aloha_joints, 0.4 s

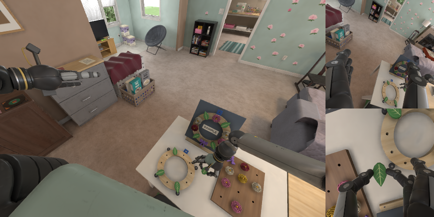R joints 62 36 -97 92 -66 -7 81, 402 -148 93, -23 16 -96, 48 87 4, 27, tips 0 -23 144, 23 77 145, 0 21 146, -23 79 145. L joints 107 130 -70 141 -52 15 -146, 396 447 616, 88 -21 -43, -6 -94 34, 126, tips 0 76 145, 23 -74 147, 0 -74 147, -23 -74 147. Torso joints 910. Base. Camera 128 28 861, 64 23 -73, 34 -94 0
[1.861, 2.274, -1.230, 2.457, -0.907, 0.268, -2.551, 1.00, 0.000, 0.076, 0.145, 0.023, -0.074, 0.147, 0.000, -0.074, 0.147, -0.023, -0.074, 0.147, 1.086, 0.635, -1.701, 1.602, -1.159, -0.114, 1.410, 0.21, 0.000, -0.023, 0.144, 0.023, 0.077, 0.145, 0.000, 0.021, 0.146, -0.023, 0.079, 0.145, 0.910, 0.000, 0.000, 0.000]

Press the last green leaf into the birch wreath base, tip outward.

[1.862, 2.275, -1.229, 2.459, -0.907, 0.269, -2.550, 1.00, 0.000, 0.076, 0.145, 0.023, -0.074, 0.147, 0.000, -0.074, 0.147, -0.023, -0.074, 0.147, 1.047, 0.464, -1.619, 1.462, -1.150, -0.164, 1.789, 0.10, 0.000, 0.005, 0.131, 0.023, 0.077, 0.145, 0.000, -0.022, 0.121, -0.023, 0.078, 0.145, 0.910, 0.000, 0.000, 0.000]
